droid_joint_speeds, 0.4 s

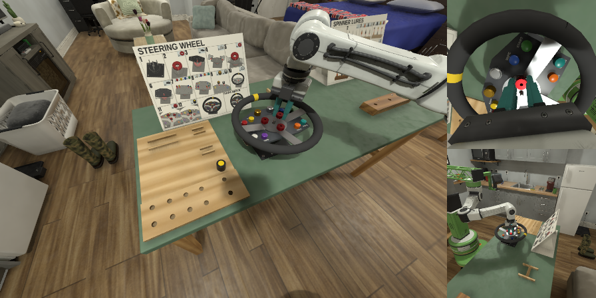R joints 66 84 -83 110 87 -98 -82, 821 -176 113, 0 1 -100, -82 -57 0, 23. Torso joints 377. Base. Camera 512 166 437, 58 -24 -78, -39 -92 0

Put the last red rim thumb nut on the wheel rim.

[0.01, -0.04, 0.05, 0.02, -0.03, -0.04, 2.18, 0.87, -0.004, 0.000, 0.000, 0.000]
